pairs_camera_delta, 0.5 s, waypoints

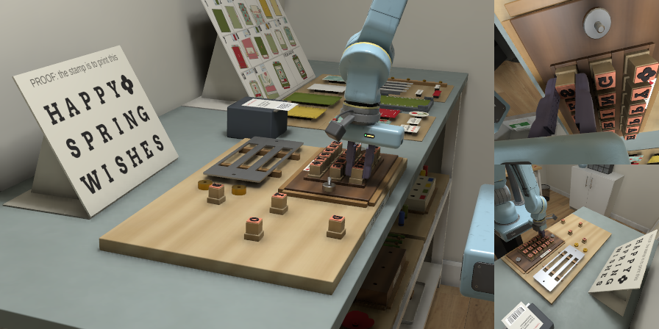R 188 8 1301, -8 96 28, -93 -18 32, 19. Camera 1287, 2 -95 -31

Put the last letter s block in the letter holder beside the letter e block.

position x=-1 y=+3 z=+0 rotation rx=+1.7 ry=+1.0 rz=-2.9 grip=+15
